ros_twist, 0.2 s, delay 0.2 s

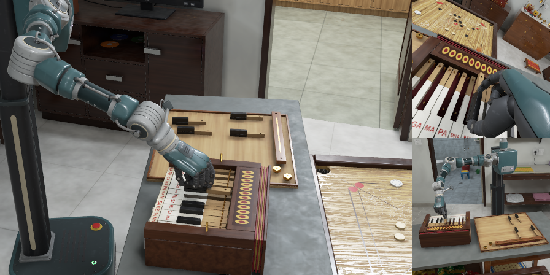R 450 -649 148, 8 17 -98, 93 -37 1, 34, tips 15 13 124, 22 80 126, 6 43 74, -10 40 66, -21 39 60. Base. Camera 310 -1855 960, 12 86 -49, 99 -12 2

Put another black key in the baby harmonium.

twist: {linear: {x: 0.002, y: 0.003, z: -0.001}, angular: {x: 0.00, y: 0.00, z: 0.00}}
gripper: {position: 0.019}
thumb: {thumb_x: 0.000, thumb_y: 0.000, thumb_z: 0.000}
index: {index_x: 0.000, index_y: 0.000, index_z: 0.000}
middle: {middle_x: 0.000, middle_y: 0.000, middle_z: 0.000}
ring: {ring_x: 0.000, ring_y: 0.000, ring_z: 0.000}
little: {little_x: 0.000, little_y: 0.000, little_z: 0.000}
cmd_vel: {linear: {x: 0.000, y: 0.000}, angular: {z: 0.00}}
